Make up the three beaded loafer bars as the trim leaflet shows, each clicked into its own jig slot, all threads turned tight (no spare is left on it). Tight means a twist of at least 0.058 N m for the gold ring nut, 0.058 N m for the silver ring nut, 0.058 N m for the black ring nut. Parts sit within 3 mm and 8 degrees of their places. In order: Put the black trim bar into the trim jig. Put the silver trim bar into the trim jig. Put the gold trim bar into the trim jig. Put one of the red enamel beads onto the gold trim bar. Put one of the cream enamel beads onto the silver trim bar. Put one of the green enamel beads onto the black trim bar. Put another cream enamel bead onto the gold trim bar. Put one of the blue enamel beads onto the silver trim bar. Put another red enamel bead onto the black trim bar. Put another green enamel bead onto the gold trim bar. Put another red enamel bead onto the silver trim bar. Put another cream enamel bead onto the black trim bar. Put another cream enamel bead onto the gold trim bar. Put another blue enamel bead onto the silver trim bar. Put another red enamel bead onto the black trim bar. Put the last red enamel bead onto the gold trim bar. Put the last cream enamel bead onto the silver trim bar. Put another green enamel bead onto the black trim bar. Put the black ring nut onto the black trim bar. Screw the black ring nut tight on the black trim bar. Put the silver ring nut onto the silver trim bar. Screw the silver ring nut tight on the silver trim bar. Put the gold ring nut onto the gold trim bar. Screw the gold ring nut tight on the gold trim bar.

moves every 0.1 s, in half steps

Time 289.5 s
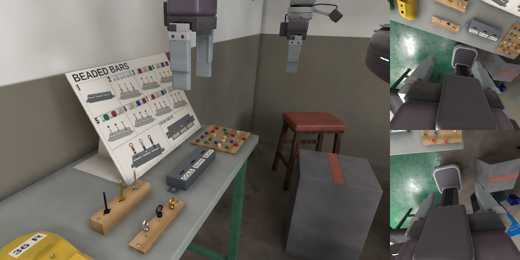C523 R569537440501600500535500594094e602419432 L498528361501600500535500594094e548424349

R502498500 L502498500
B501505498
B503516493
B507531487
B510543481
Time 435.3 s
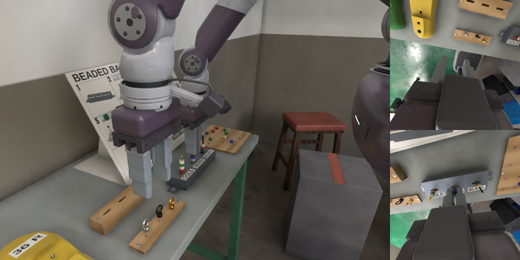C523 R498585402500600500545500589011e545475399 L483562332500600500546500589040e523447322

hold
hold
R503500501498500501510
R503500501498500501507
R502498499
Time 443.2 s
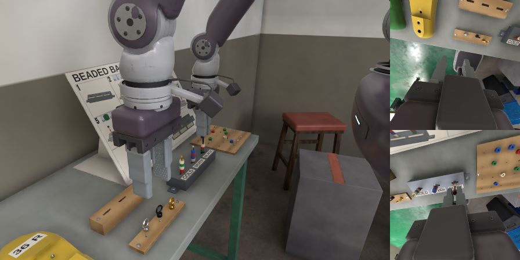C523 R505578415500600500545500589010e550467406 L483562332500600500546500589040e523447322

R503508501
R502506499
R502506499
R502506499
R503504501
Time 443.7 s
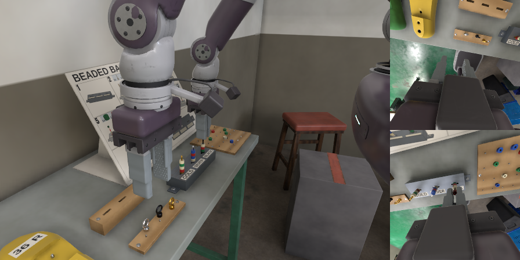C523 R505580415500600500545500589010e549469407 L483562332500600500546500589040e523447322

R503504501
R502504499
R502502499
hold
hold
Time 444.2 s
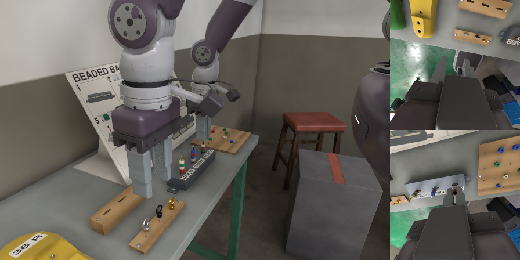C523 R505581415500600500545500589010e549470407 L483562332500600500546500589040e523447322

R503502501
R503508501
R502512499
R502514499
R503510501
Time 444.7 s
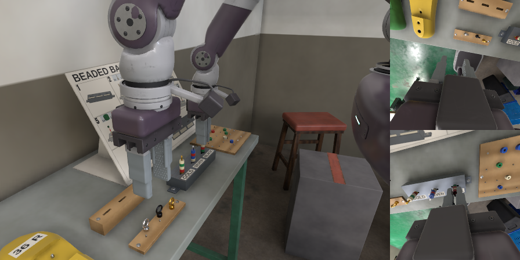C523 R505584415500600500545500589010e548472407 L483562332500600500546500589040e523447322

R503504501
hold
hold
hold
R503498501
hold
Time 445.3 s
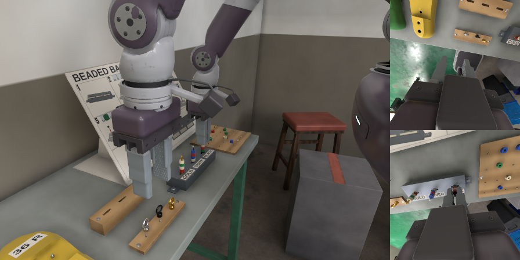C523 R505584415500600500545500589010e548472407 L483562332500600500546500589040e523447323

hold
hold
R502500499500500500510
R502500499500500500508
hold
hold
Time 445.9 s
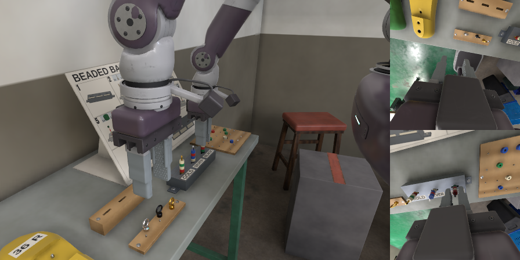C523 R505584415500600500545500589018e548472407 L483562332500600500546500589040e523447322

R503494501
R503488501
R502482499
R502476499
R504472507500498500500
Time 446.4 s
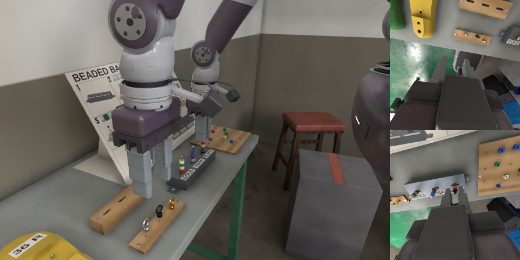C523 R505581415500600500545500589018e549469407 L483562332500600500546500589040e523447322

R508474527500492500500
R514482550500488500500
R519488574500482500500
R524496589500478500500
R525502597500476500500
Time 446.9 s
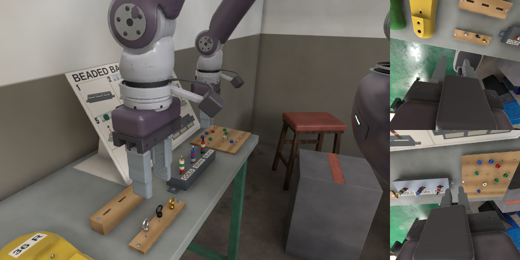C523 R509577430500600500533500595018e552467416 L483562332500600500546500589040e523447322

R525508603502474499500
R525516603502474499500
R525526597502474499500
R522540583503474501500
R516546562503476501500
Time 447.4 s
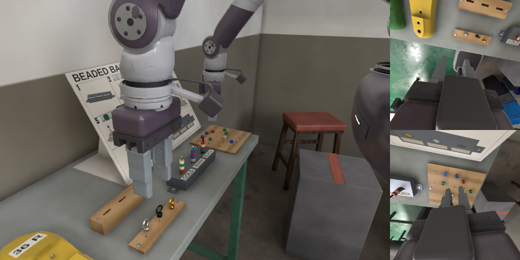C523 R514583457500600499508501600018e555475432 L483562332500600500546500589040e523447322

R508544533503480501500
R504536513502484499500
R503522501502488499500
R501508497503494501500
hold
